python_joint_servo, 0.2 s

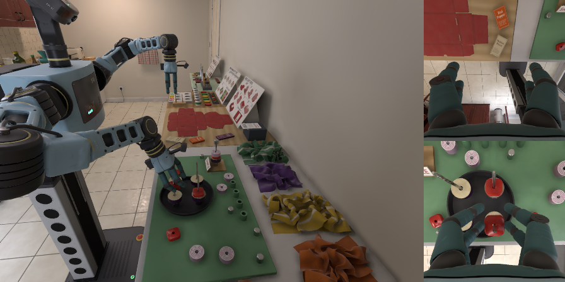R joints 101 72 -116 136 -123 68 -17, 427 -236 986, 42 0 -91, -1 -100 0, 32, tips 19 -24 131, 19 24 131, -19 26 131, -19 -26 131. L joints 142 69 -123 114 112 -98 131, 402 304 1170, 0 0 -100, 0 -100 0, 112, tips 19 66 131, 19 -66 131, -19 -66 131, -19 66 131. Torso joints 763. Base. Camera 455 -787 1444, 13 87 -48, 99 -14 2
right.servo_j([1.758, 1.260, -2.018, 2.379, -2.154, 1.183, -0.304])
right.gripper.move(0.032)
right.move_thumb(0.019, -0.024, 0.131)
right.move_index(0.019, 0.024, 0.131)
right.move_middle(-0.019, 0.026, 0.131)
right.move_ring(-0.019, -0.026, 0.131)
left.servo_j([2.484, 1.197, -2.155, 1.986, 1.961, -1.707, 2.293])
left.gripper.move(0.112)
left.move_thumb(0.019, 0.066, 0.131)
left.move_index(0.019, -0.066, 0.131)
left.move_middle(-0.019, -0.066, 0.131)
left.move_ring(-0.019, 0.066, 0.131)
torso.move(0.763)
base.move(0.000, 0.000, 0.000)

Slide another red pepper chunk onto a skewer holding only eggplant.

right.servo_j([1.679, 1.233, -2.055, 2.345, -2.261, 1.126, -0.256])
right.move_middle(-0.019, 0.013, 0.128)
right.move_ring(-0.019, -0.012, 0.128)
